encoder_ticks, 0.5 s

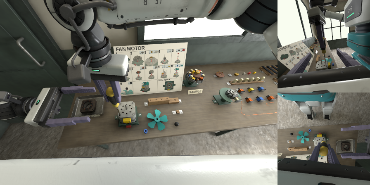R joints 110 -2 -92 94 -70 87 102, 337 86 1053, 0 0 -100, 14 99 0, 29. L joints 53 89 -86 116 0 57 -123, 327 177 1038, 9 -99 -6, -100 -9 0, 113. Torso joints 394. Base. Head -1 54. Camera 143 -2 1353, 59 -1 -81, -2 -100 0
3299,2030,1004,3112,1250,3036,3208,29,2654,3059,1068,3363,2048,2699,652,113,394,0,0,2048,2037,2662

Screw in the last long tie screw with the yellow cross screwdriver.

3348,2026,952,3115,1294,2980,3674,0,2654,3059,1068,3362,2048,2699,652,113,394,0,0,2048,2037,2661
